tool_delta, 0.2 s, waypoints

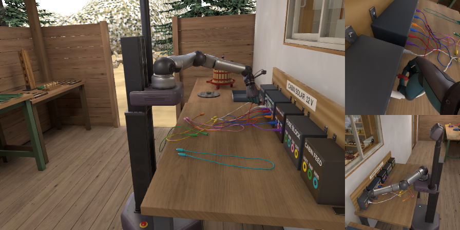R 550 465 1542, 40 91 9, -27 21 -94, 1, tips 18 35 106, 19 57 107, 7 45 62, -10 43 56, -22 42 51. Base. Camera 1309, -2 32 95, 100 5 0

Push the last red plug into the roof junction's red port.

R509499502500500500499t505527482i506477483m500500501r500500501l501499501 B500500500
